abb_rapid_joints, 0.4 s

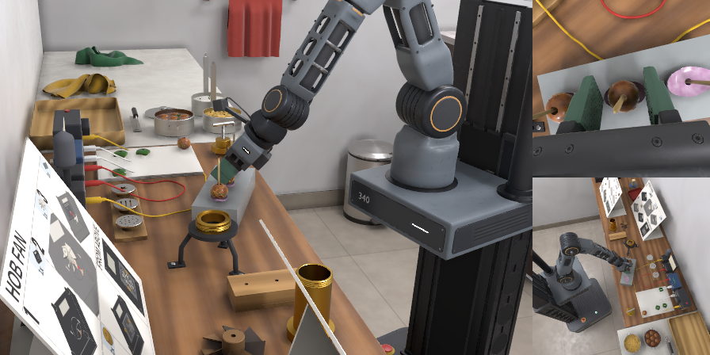R joints 12 17 131 81 -20 126, 476 -155 78, 46 -44 -77, -71 -71 -2, 46. Torso joints 484. Base. Camera 1089 912 576, -52 -77 -38, -84 55 3
MoveAbsJ [12.4,17.0,130.8,80.6,-19.7,126.5], vmax, fine, tool0;
g_MoveTo 46.0;
Set_torso [484.2];
Set_base [0.0,0.0,0.0];

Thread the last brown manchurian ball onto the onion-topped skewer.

MoveAbsJ [11.5,11.8,132.0,92.5,-20.2,114.9], vmax, fine, tool0;
